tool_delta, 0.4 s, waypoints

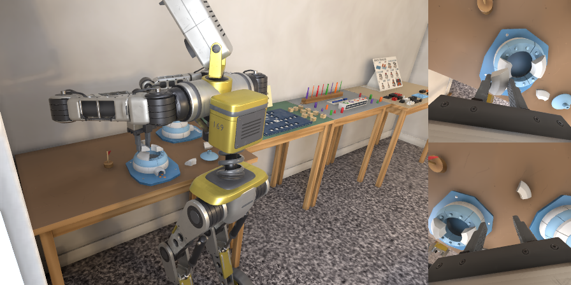R -275 577 1300, 0 100 -1, -6 1 100, 56. L -262 571 1105, 0 100 0, 65 0 76, 35. Base. Camera 701, 2 44 90, 100 -5 0

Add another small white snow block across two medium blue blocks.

R533579535499501455500 L492564504500500564495 B500500500
